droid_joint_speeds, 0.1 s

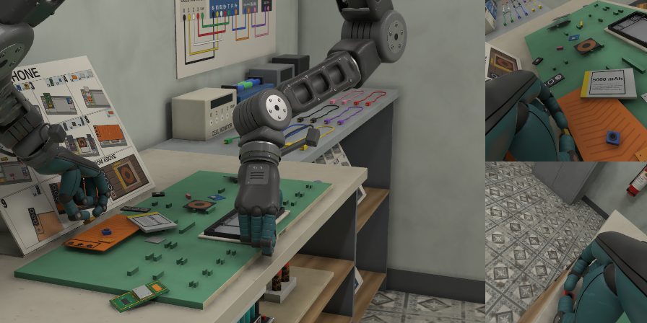R joints -15 34 -67 114 25 -49 -43, 37 12 10, -4 -1 -100, -23 97 0, 2, tips 18 34 106, 19 58 108, 6 44 67, -10 40 60. L joints 40 30 -84 84 88 -49 -52, 345 19 28, -22 2 -97, 8 100 0, 3, tips 18 -34 106, 19 -59 108, 6 -44 67, -10 -40 60. Torso joints 534. Base. Camera -336 1023 419, 37 -90 -24, -93 -38 -1

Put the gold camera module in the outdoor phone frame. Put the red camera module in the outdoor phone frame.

[-0.02, 0.01, 0.00, 0.09, -0.04, -0.07, 0.04, 1.00, 0.000, 0.000, 0.000, 0.000, 0.000, 0.000, 0.000, 0.000, -0.009, 0.000, 0.010, -0.004, 0.03, 0.05, 0.02, 0.09, -0.01, -0.04, 0.06, 1.00, 0.000, 0.000, 0.000, 0.000, 0.000, 0.000, 0.000, 0.000, -0.009, 0.000, -0.010, -0.004, 0.000, 0.000, 0.000, 0.00]
